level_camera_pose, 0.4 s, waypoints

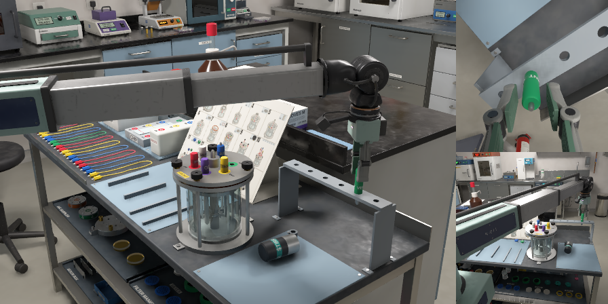R 293 509 1114, 0 100 0, -7 0 100, 32. Base. Camera 1501, -1 38 93, 100 2 0
R573627529500600500493500600032 B500500500

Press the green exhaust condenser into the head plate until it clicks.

R573630529500600500492500600000
